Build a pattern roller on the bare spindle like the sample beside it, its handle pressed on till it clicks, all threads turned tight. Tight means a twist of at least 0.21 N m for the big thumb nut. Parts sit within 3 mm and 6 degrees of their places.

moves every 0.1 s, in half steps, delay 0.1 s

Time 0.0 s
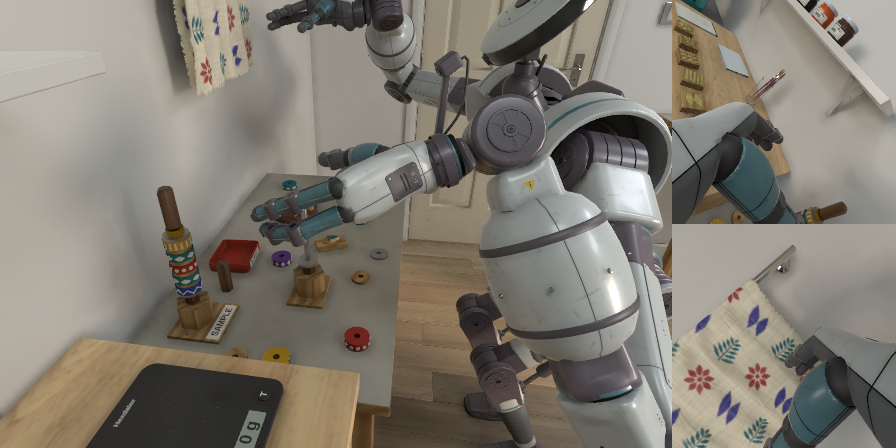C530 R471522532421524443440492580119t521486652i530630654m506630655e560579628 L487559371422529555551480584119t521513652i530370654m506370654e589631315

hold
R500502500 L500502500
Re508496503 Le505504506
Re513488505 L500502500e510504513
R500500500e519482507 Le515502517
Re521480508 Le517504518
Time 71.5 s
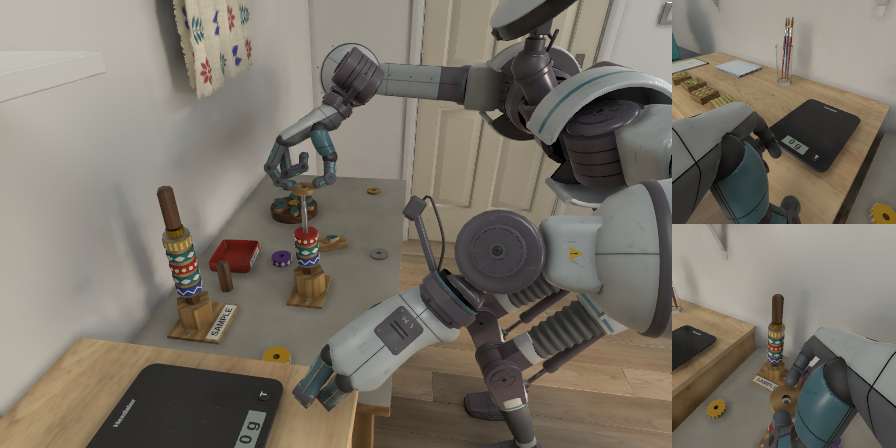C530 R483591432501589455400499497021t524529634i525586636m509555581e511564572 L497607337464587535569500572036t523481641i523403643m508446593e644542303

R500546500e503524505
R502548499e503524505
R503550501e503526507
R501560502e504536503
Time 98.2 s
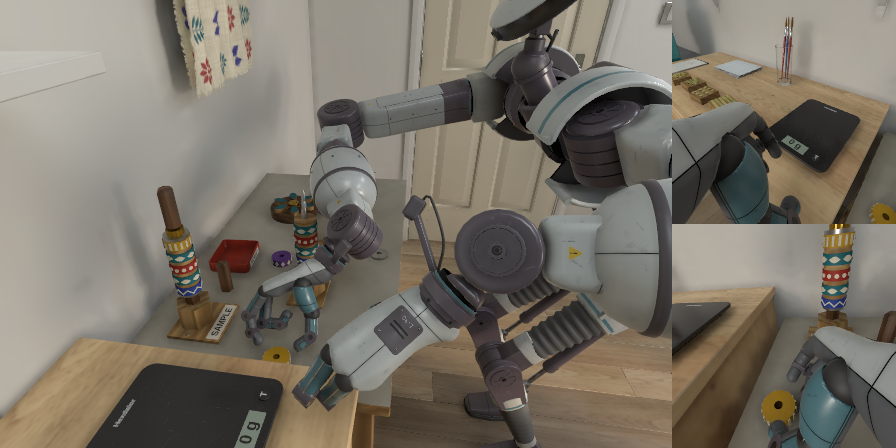C530 R472644384487580441402500522036t522519641i523598643m509554593e502585524 L497607337464587535569500572036t523481641i523403643m508446593e644542303

R498508492
R497516484
R497526479
R497528484e503512483
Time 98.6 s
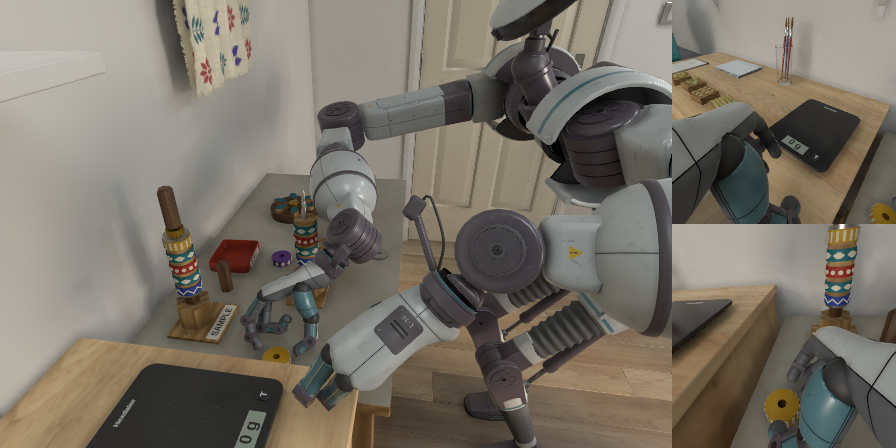C530 R471647381487580441402500521036t522519641i523598643m509554593e503587522 L497607337464587535569500572036t523481641i523403643m508446593e644542303

R498528492
R501522497
R502516499
hold
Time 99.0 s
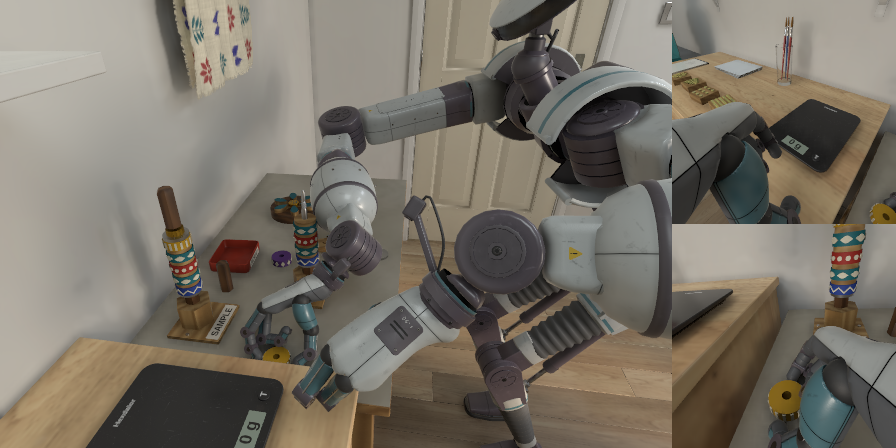C530 R471651380487579441402500522036t522519641i523597643m509554593e503589520 L497607337464587535569500572036t523481641i523403643m508446593e644542303

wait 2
Ri500499500
R499508498t501504494i501496494
R499510494t502505492i502495492
R499508494t501505493i501496494
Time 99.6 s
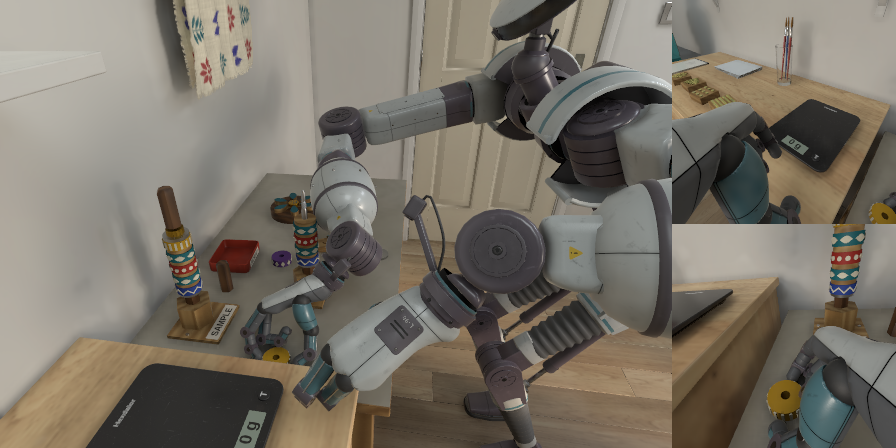C530 R471652380487580441402500522032t523521638i524594639m509554593e503590520 L497607337464587535569500572036t523481641i523403643m508446593e644542303

R498504496t501504497i501496498
Ri500495500
R500498500t500500501i500498500
R500486500t500501502i501498499m500500499
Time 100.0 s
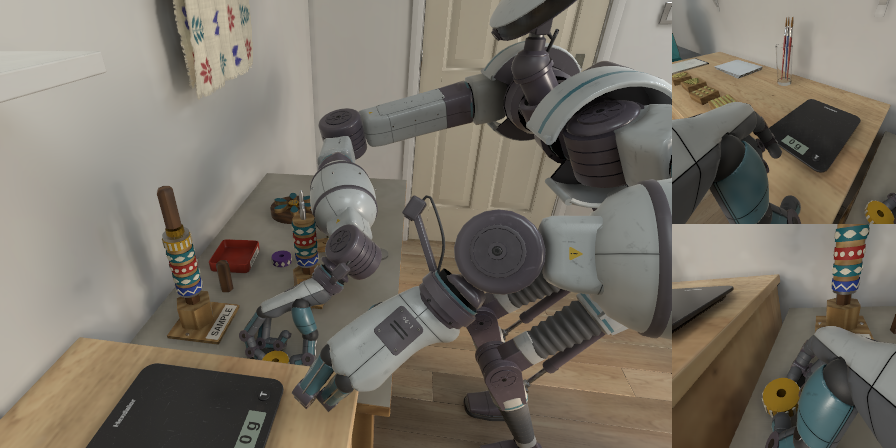C530 R471653379487580441402500522026t524525634i525590636m509554593e504590519 L497607337464587535569500572036t523481641i523403643m508446593e644542303

R500472500t500505501i501495498m500500496e495478503
R502450508500502500500t500508499i501492497e493466508
R505434520500506500500m500500496e492460517
R510416535500510500500t501508496i501492498m500500496e492454526
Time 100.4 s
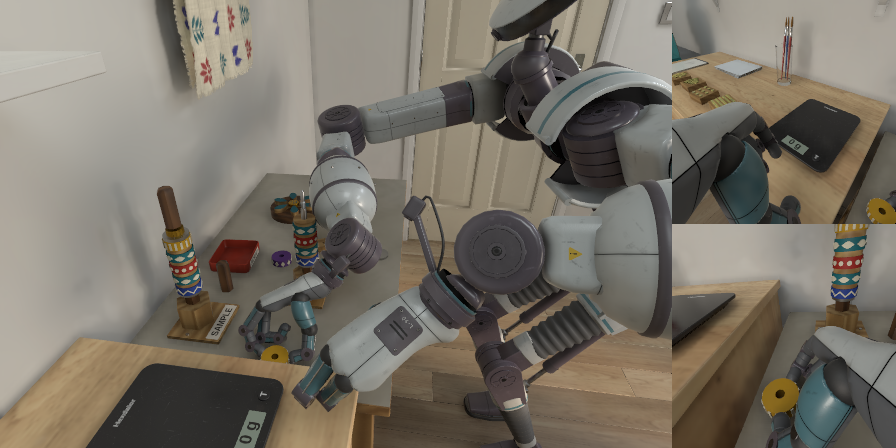C530 R471646380487579441403500523025t524526635i525589634m509554589e502585521 L497607337464587535569500572036t523481641i523403643m508446593e644542303

R512406545500512500500t501510495i501491498m500500496e492450535
R513400551500512500500m500500496e493444537
R513400551502514499500m500500496e495446536
R513400551502514499500e497442530
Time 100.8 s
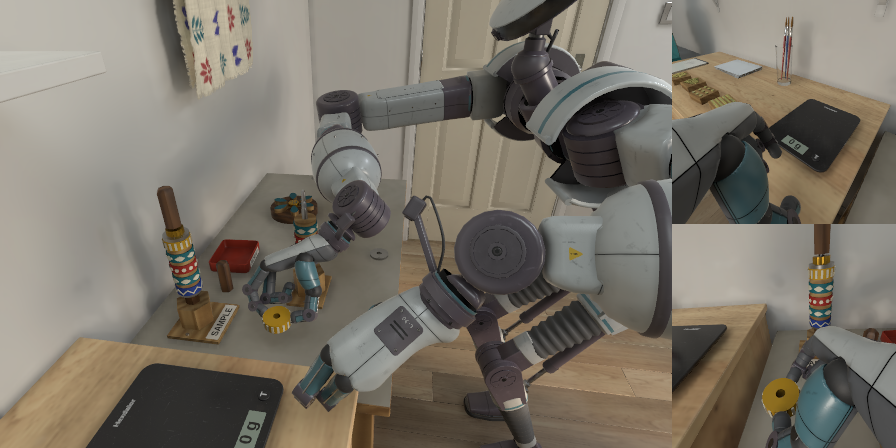C530 R473627390482579442405500530025t524526634i525589635m509554584e501575528 L497607337464587535570500572036t523481641i523403643m508446593e644542303

R513400551502514499500m500500496e498442529
R513400551502514499500e499442531
R514402553502514499500e501444530
R514404558m500502498e504444542
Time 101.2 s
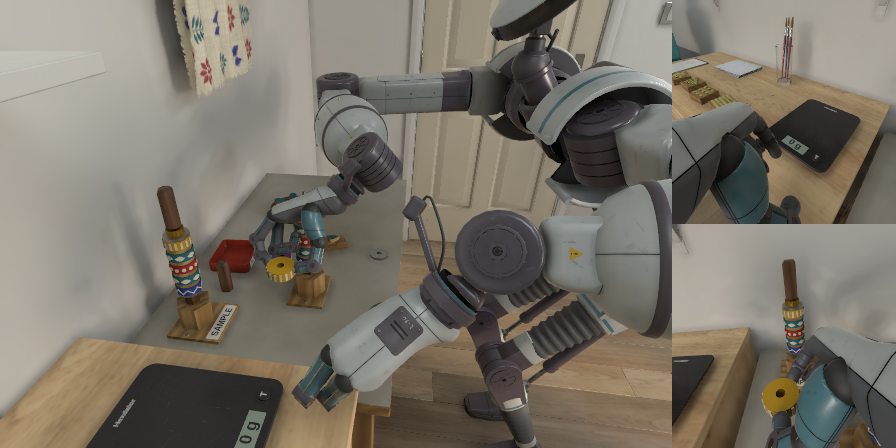C530 R476607400476579444408500539025t524526634i525589635m509554580e501564534 L497607337464587535570500572036t523481641i523403643m508446593e644542303

R516410566500500500500e510448559
R517420578500488500500e518458593
R517432587500478500500e526472616
R518454593502474499500e534486632
